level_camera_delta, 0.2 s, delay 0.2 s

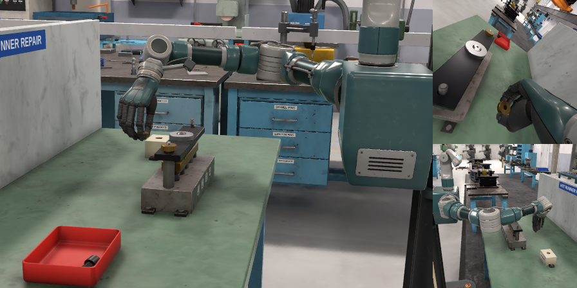R -175 343 1473, 0 100 -1, -37 -1 -93, 22, tips 15 28 124, 22 65 125, 4 66 125, -12 60 122, -27 62 109. Base. Camera 450, 1 24 97, 100 -2 0

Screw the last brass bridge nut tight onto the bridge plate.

R541461500500398502485t501519494i499487496m500491497r500500500l500500500 B500500500
